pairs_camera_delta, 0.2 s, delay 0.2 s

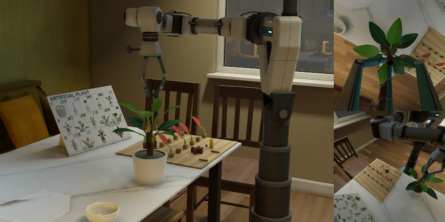R -64 -68 1866, -1 98 21, 46 -18 87, 18, tips 0 -13 199, 15 9 199, -14 8 199. Base. Camera 698, 1 -98 -22

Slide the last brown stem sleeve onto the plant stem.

position x=+0 y=+12 z=+2 rotation rx=-0.1 ry=+0.0 rz=+0.0 grip=-15 thumb thumb_x=+0 thumb_y=+5 thumb_z=-1 index index_x=-9 index_y=-5 index_z=-3 middle middle_x=+9 middle_y=-3 middle_z=-3 | base forward=+0 left=+0 turn_left=+0.0
